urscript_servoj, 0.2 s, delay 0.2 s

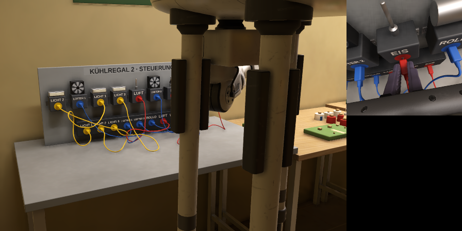R joints 62 101 -100 76 90 -42 19, 943 -254 203, 67 0 -74, 0 -100 0, 14. Torso joints 680. Base. Camera -566 554 508, 86 -45 -24, -46 -89 0
servoj([1.0867, 1.7570, -1.7366, 1.3335, 1.5750, -0.7417, 0.3309])
rq_move(223)
set_torso([0.680])
set_base([0.000, 0.000, 0.0000])

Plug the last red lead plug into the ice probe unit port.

servoj([1.0439, 1.7223, -1.7406, 1.2692, 1.5371, -0.6977, 0.3286])
rq_move(255)
set_base([0.000, 0.000, -0.0001])
